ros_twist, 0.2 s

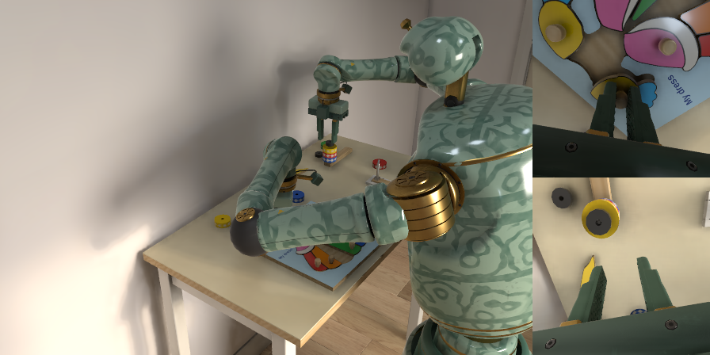R 552 -323 122, 0 -1 -100, -100 3 0, 35. L 490 60 42, 0 0 -100, -46 89 0, 13. Base. Camera -79 1041 826, 46 -74 -49, -85 -52 -3

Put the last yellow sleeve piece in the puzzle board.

right_twist: {linear: {x: 0.000, y: 0.000, z: 0.000}, angular: {x: 0.00, y: 0.00, z: 0.00}}
right_gripper: {position: 0.035}
left_twist: {linear: {x: 0.000, y: 0.001, z: -0.006}, angular: {x: 0.00, y: 0.00, z: 0.00}}
left_gripper: {position: 0.009}
cmd_vel: {linear: {x: 0.000, y: 0.000}, angular: {z: 0.00}}
